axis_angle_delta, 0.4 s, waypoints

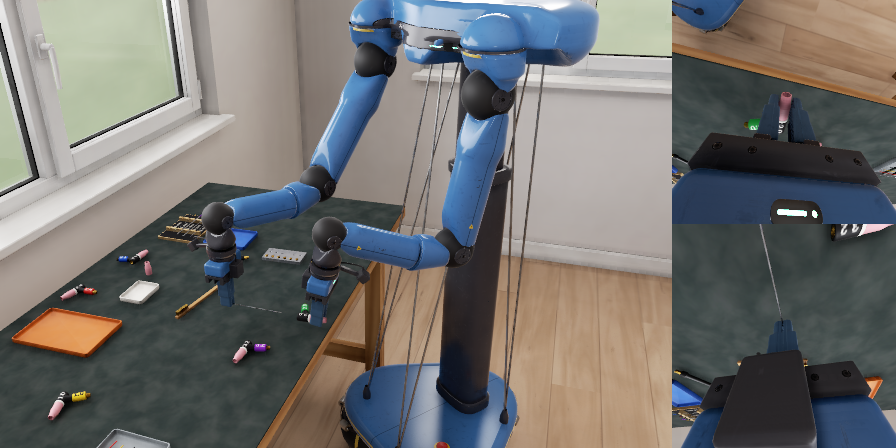R 614 -73 64, 1 -1 -100, 78 63 0, 1. L 465 119 68, 11 -11 -99, 73 68 0, 18. Base. Camera 1024 1186 897, -45 -78 -44, -86 51 -3

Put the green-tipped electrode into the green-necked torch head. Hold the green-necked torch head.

right position: -0.7 4.0 0.1; rotation: 0.00 0.12 0.99 3.5; gripper: 0.0
left position: 0.0 0.0 0.0; rotation: -0.88 -0.45 -0.12 0.1; gripper: 0.0
base: 0.0 0.0 0.0
